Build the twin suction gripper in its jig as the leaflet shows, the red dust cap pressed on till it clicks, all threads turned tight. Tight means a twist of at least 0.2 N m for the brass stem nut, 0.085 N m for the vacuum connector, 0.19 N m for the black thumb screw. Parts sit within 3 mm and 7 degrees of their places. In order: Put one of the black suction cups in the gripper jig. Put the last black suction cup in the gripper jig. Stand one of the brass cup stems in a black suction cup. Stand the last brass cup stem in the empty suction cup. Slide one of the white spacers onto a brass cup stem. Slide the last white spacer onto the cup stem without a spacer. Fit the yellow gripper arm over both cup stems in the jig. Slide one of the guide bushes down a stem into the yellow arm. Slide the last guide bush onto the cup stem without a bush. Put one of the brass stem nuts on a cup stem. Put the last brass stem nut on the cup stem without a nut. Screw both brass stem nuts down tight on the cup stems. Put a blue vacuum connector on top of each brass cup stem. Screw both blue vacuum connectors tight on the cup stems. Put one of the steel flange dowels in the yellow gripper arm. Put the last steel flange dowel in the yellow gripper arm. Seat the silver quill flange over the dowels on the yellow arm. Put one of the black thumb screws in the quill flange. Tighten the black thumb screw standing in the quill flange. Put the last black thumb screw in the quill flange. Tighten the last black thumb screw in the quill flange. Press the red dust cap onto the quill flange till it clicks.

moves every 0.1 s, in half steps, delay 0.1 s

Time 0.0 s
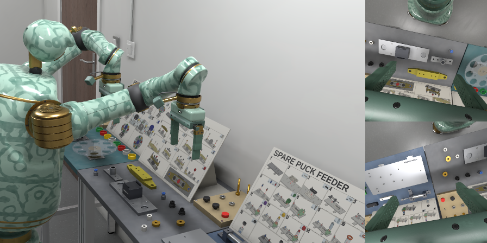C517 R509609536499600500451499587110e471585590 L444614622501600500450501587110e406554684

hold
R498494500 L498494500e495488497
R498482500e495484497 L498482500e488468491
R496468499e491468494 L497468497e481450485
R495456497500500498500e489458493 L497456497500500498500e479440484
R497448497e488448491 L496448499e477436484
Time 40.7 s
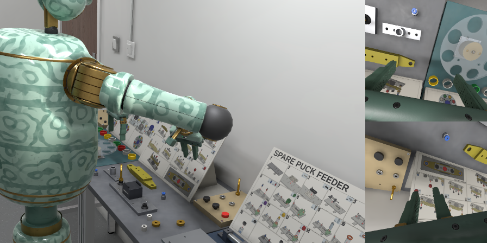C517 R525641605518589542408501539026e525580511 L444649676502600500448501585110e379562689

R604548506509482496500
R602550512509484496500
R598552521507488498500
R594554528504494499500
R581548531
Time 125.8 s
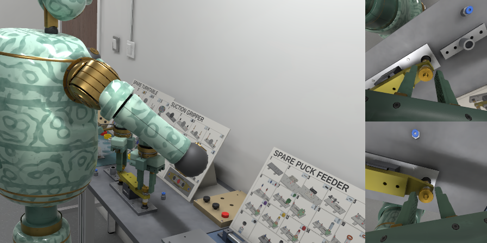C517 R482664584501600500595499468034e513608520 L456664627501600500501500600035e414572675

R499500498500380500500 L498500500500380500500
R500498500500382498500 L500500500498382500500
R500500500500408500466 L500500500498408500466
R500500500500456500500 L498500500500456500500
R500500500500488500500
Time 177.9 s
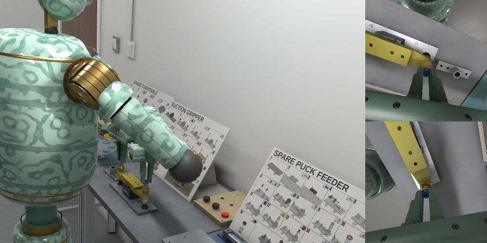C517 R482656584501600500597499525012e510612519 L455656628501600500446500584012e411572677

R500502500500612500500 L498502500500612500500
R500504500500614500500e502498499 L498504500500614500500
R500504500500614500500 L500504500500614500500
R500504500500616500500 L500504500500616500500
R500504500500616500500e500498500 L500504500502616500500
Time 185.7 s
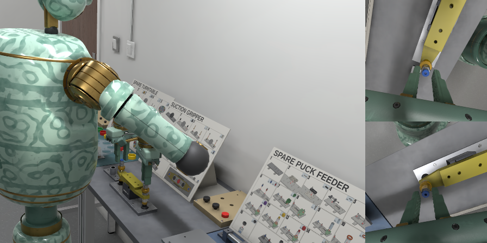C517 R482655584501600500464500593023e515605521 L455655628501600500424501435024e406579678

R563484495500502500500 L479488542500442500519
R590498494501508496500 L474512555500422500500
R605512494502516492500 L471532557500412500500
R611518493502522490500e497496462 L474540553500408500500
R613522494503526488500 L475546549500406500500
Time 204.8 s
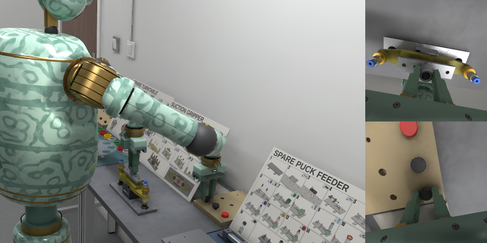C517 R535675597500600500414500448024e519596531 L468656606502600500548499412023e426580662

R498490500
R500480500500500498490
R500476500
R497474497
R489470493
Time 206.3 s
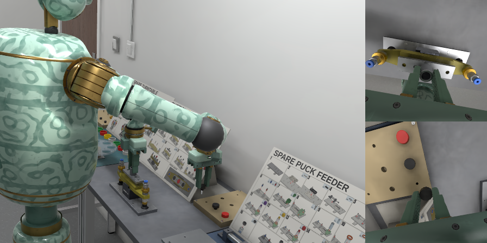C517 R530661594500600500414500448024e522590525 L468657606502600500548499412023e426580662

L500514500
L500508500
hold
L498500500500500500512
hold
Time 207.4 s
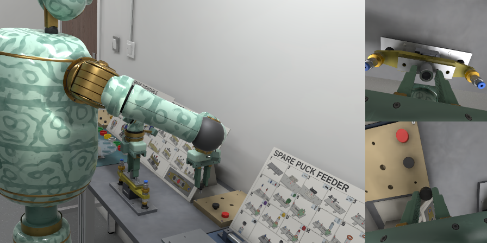C517 R528660594500600500419500442024e523590524 L468659606501600500548499412035e426582661

R409472516500402500500 L497474503500496500500
R410476522500394500500 L492464523500478500500
R415480526500392500500 L484460546500456500540
R421482527500392500500 L474462570500428500540
R423484528500392500500 L467468589500408502540
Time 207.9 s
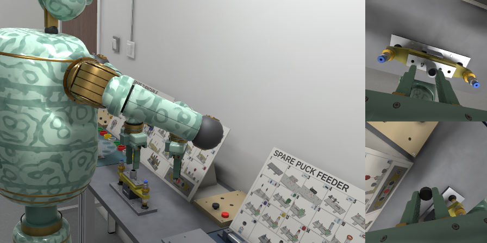C517 R503653599501600501504500400024e522591532 L466651613502600500567499426068e421574669

R423486528500392500500 L464474592500398502525
R423488528500392500500 L467480591500396500500
R422490530500392500500 L468486587500396500500
R420492531500392500500 L468490585500396502500
R413496534502394500500 L469492583500396502500
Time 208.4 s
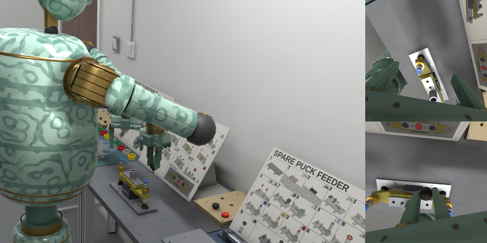C517 R482650607501600500587499452024e516593547 L457645637502600500599498512100e403565682

R413502536501398502500 L471492583500396500500
R424514532500414500500 L468496585500396500500
R444522525500438500500 L467498589500396500500
R470516513502468500500 L466504594501398502500
R491504502502490500500 L466508593500406502500
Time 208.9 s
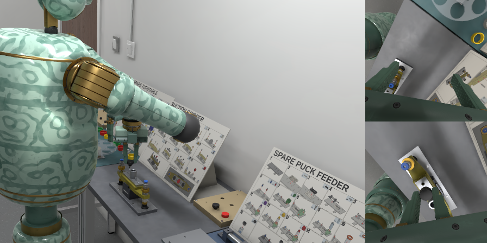C517 R464653615500600500597500523024e508598559 L450644658502600500553499585100e389561687

R499500498 L472518577500424500500
L480526555502448500500
L489520528502474500500
hold
hold
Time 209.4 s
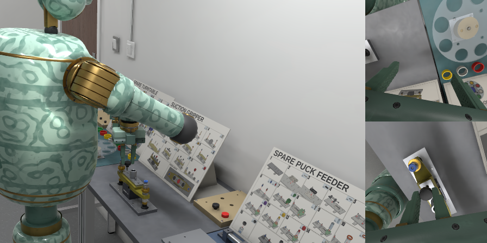C517 R463654616500600501596500527024e507599559 L443649676501600501495500600100e379562689

hold
L500500500500500500500
L500500500
R500502498
R502504499
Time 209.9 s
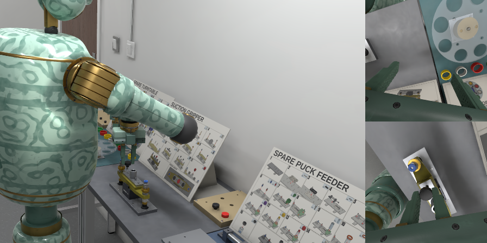C517 R463654616500600501596500527024e507599559 L443649676501600501495499600100e379562689

R502508499
R500508498
R500510498
R500510500
R498508500
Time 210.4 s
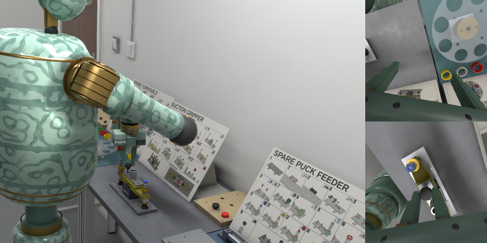C517 R464656616500600500596500527024e506600558 L443649676501600501495499600100e379562689

hold
hold
hold
R500504500
R500510500500508500500e494512499
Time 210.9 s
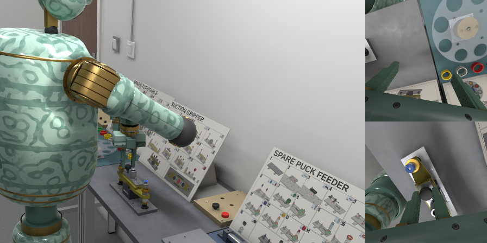C517 R463657616500600501596500527024e506601558 L443649676501600501495499600100e379562689

R500508500500546500500e494508499
R500504500500588500500e500500502
R500500500500608500500
R500500500500610500500
R500500500500612500500
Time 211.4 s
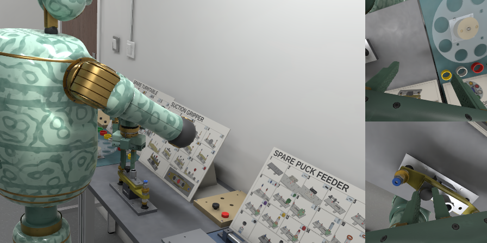C517 R463659616500600500593500464023e506601558 L443649676501600501495499600100e379563689

R500500500500612500500e500498500
R500500500500612500500
R500500498500612500500
R500500498500612500500
R500500498500612500500
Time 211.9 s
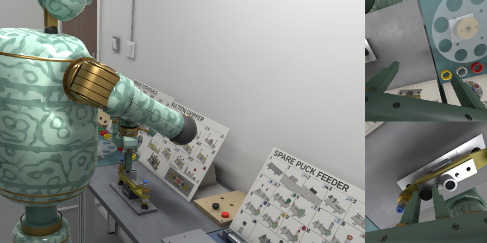C517 R463659616501600500515500401024e506600559 L443649676501600501495499600100e379562689

R500500500502612500500e502498500
R500502498502612500500
R500502498502614500500
R500502498500614500500
R500502498500612500500
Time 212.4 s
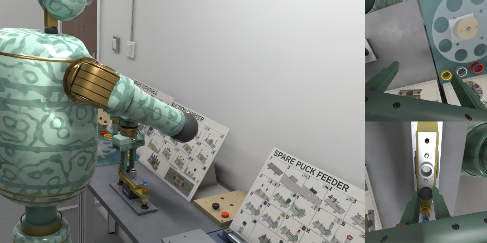C517 R463659616501600500415501447024e508597560 L443649676501600501495499600100e379563689

R500502498500612500500e500498500
R500502498500612500500
R500502498500612500500
R500502498500612500500
R500502498500612500500
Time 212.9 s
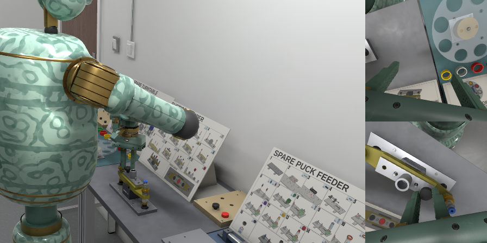C517 R463659616501600500407501537024e508596560 L443649676501600501495499600100e379562689

R500502498500612500500e502498500
R500502498500604500500
R500502498500566500500
R500502498500524500500
hold
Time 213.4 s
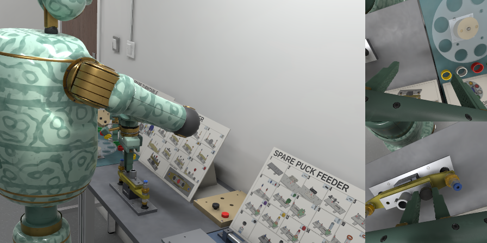C517 R463659616501600500464500593023e508594561 L443649676501600501495499600100e379563689

hold
R500502498500500500510
hold
hold
hold
R498498500500472500500
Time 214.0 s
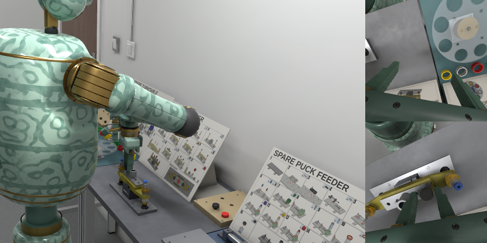C517 R464659616501600500464500593034e508594561 L443649676501600501495499600100e379563689

R498498500500426500500
R498498500500394500500
R500498500500384500500e498510493
R500498500500382500500
R498498500500380500500
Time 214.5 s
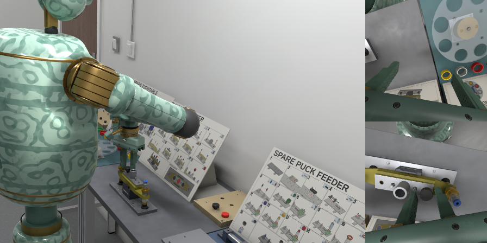C517 R464659616501600500413500549034e508595560 L443649676501600501495499600100e379562689

R498498500500380500500
R500500500500380500500e497512497
R500500500500382500500
R500500500500382498500
R498498500500380498500
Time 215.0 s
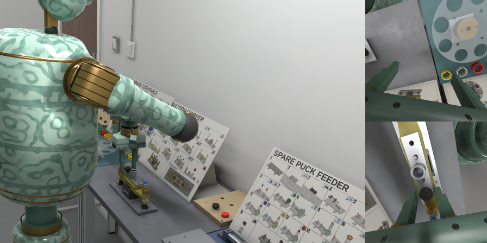C517 R463659616500600500417500444034e507598560 L443649676501600501495499600100e379563689

R498498500500382500500
R500500500500382500500e496512493
R500500500500382500500
R500500498500382500500
R498500500502382500500
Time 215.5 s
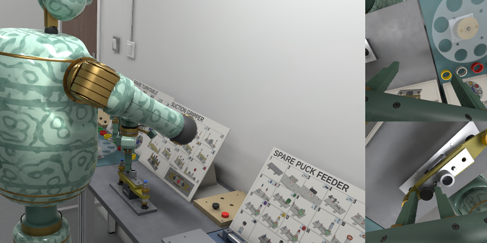C517 R463659616500600500513500401034e506599559 L443649676501600501495499600100e379562689

R500498500502382499500
R500498500500380498500e495510497
R500498500500380498500
R498500500500382500500
R500500500500382500500
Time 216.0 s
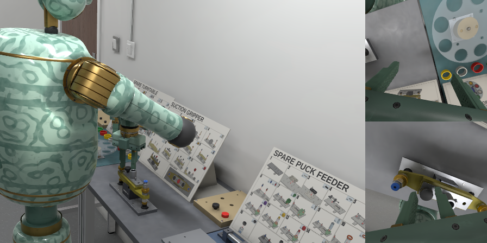C517 R463659616500600500595500468034e506601558 L443649676501600501495499600100e379562689

R500500500500382500500
R500500498500408500467e497510495
R499498498500456500500
hold
R500500500
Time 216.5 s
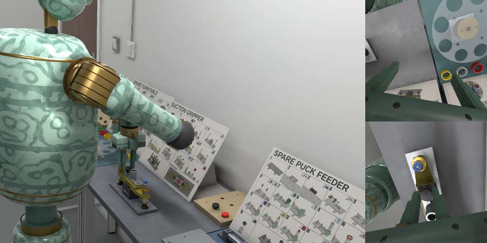C517 R463659616500600500586500551023e505603558 L443649676501600501495499600100e379563689

R500500500500526500500
R500500500500574500500
R500500500500606500500
R500500500500616500500
R500500500500618500500e502498499
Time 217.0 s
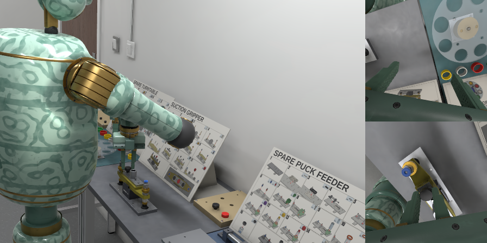C517 R463659616500600500600500507023e506602558 L443649676501600501495499600100e379563689

R498500500500620500500
R498500500500620500500
R498500500502618500500
R498500500500618500500e502498499
R498500500500620502500
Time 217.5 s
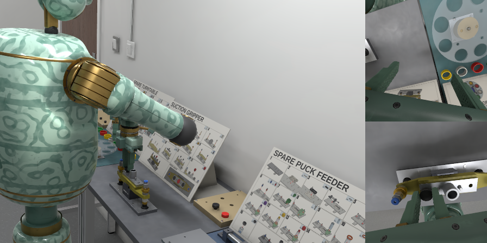C517 R463659616501600500541500409023e506600559 L443649676501600501495499600100e379563689

R498500500502618500500
R500500500500618500500
R500500500500618500500
R500500500502620500500e502498500
R500500500502620500500
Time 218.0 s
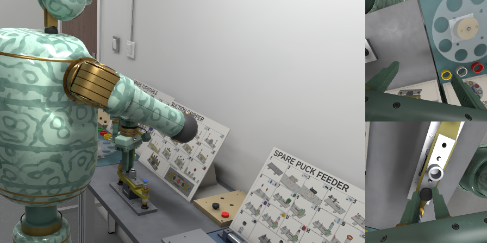C517 R463659616501600500446500416023e507598560 L443649676501600501495499600100e379563689

R500500500500620500500
R500500500500618500500
R502500500500618500500
R502500500500618500500e500498500
R500500500500620500500
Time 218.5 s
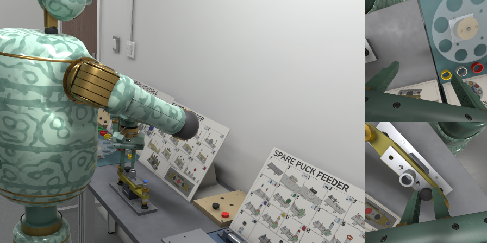C517 R463659616501600500401501511023e508596560 L443649676501600501495499600100e379563689

R500500500500620500500
R502500500500618500500
R502500499500592500500
R502500499500546500500
hold
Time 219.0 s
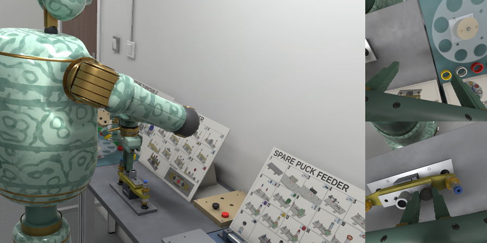C517 R463659616500600500459500591023e508594561 L443649676501600501495499600100e379562689

hold
R502500499500498498510
hold
hold
hold
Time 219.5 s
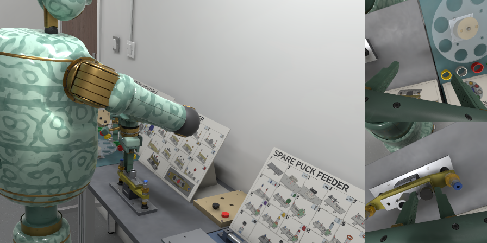C517 R464659616501600500464500593033e508594561 L443649676501600501495499600100e379562689

R498500500500492500500
R498500500500452500500
R500498500500406500500e498512493
R500498500500384500500
R498500500500382500500
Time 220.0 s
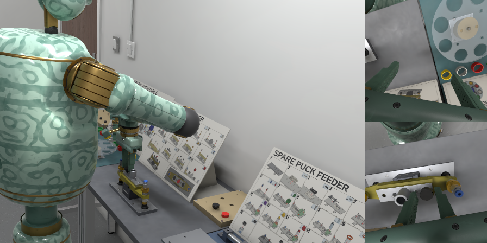C517 R464659616501600500426500567033e508595560 L443649676501600501495499600100e379562689

R498500500500382500500
R500500500500380500500
R500498498500382500500e497512495
R500498498500382500500
R498500500500380498500
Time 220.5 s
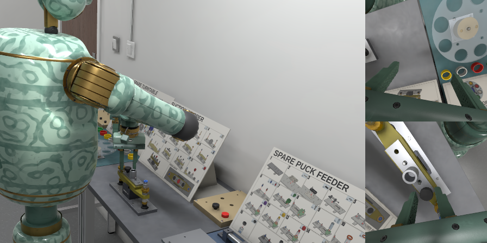C517 R463659616500600500403500474033e508597560 L443649676501600501495499600100e379563689

R500500500500380498500
R498500500500382500500
R500498500500382500500
R500498500500382500500e495512495
R500500500500382500500
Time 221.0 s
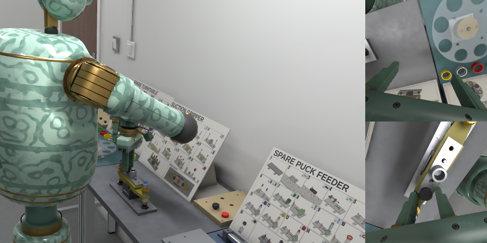C517 R463659616500600500480500402033e507598559 L443649676501600501495499600100e379563689

R498500500500382500500
R498498500502382499500
R500500498502382500500
R500500498500382500500
R500500500500382498500e495510497
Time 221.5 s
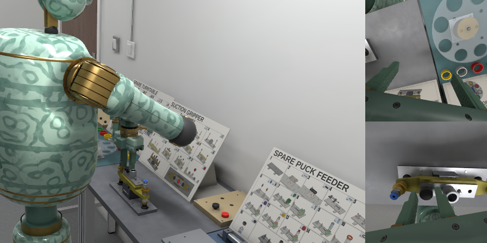C517 R464659616500600500585500448033e506601558 L443649676501600501495499600100e379563689

R498498500500380498500
R498498500500382500500
R500498500500390500467
R500500500500430500500
hold
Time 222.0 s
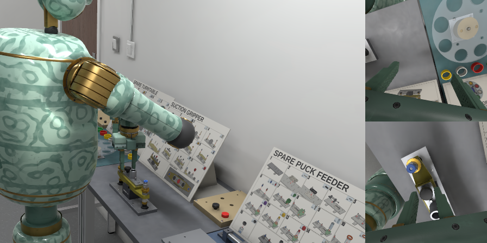C517 R463659616501600500591499542024e505602558 L443649676501600501495499600100e379562689

hold
R500500500500508500500
R500500500500550500500e499504498
R500500500500594500500
R500500500500614500500
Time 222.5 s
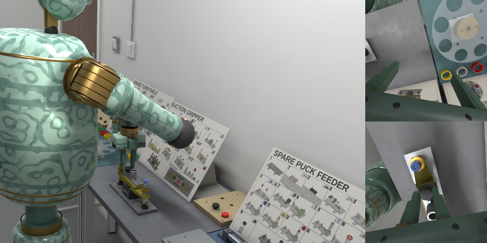C517 R463659616500600500596500529024e505602558 L443649676501600501495499600100e379562689

R500500498500618500500
R500500498500618500500
R500500500500620500500e502498500
R500500500500618500500
R500500500500618500500
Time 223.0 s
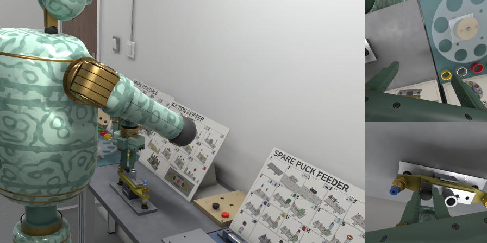C517 R463659616500600500576500435024e506601558 L443649676501600501495499600100e379563689

R500500498500618500500
R500500498500618500500e502498500
R500502498500618500500
R500502498500618500500
R500502498500618500500
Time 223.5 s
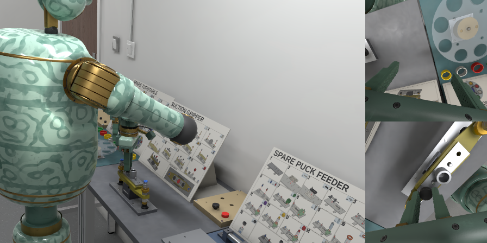C517 R463659616501600500476501403024e507599559 L443649676501600501495499600100e379563689

R500502498500620500500
R500502498500618500500e500498500
R500502498500620500500
R500502498500620500500
R500502498500618500500
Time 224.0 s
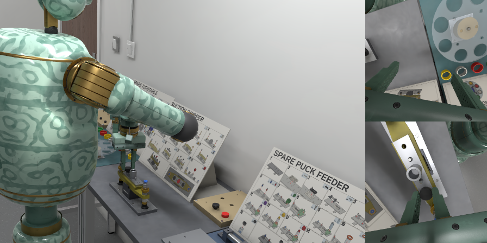C517 R463659616501600500402501478024e507597560 L443649676501600501495499600100e379562689

R500502498500618502500
R500502498500620502500e502498500
R500502498500618500500
R500502498500610500500
R500502498500570500500
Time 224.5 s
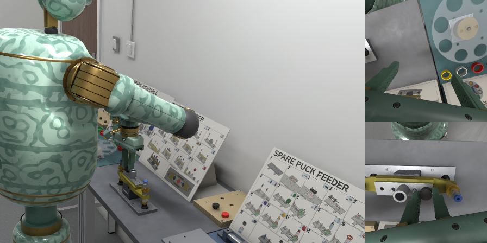C517 R463659616501600500446500584024e508594561 L443649676501600501495499600100e379563689

hold
R500502498500504500500
hold
hold
R500502498500498500510
